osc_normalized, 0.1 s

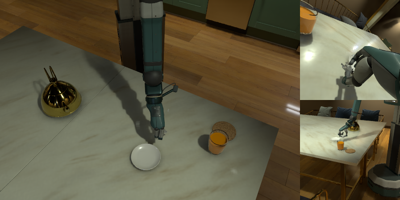R 638 -86 51, 4 5 -100, 97 -24 3, 13, tips 17 24 107, 18 62 108, 6 44 71. Camera 1202 -254 909, -65 15 -75, 24 97 -1

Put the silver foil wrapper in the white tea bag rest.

[0.098, -0.104, -0.005, -0.019, 0.018, -0.007, 0.76, 0.000, 0.000, 0.000, 0.000, 0.000, 0.000, 0.000, 0.000, 0.000]
